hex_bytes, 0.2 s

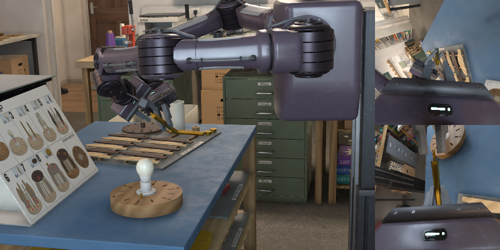R -79 432 1782, 25 66 -71, -86 49 15, 14. L -120 380 1717, 45 57 69, -61 76 -22, 26. Base. Camera 574, -1 24 97, 100 4 0

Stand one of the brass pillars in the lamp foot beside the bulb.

800800800800800800FFB80780091E80F80580AC44800800800
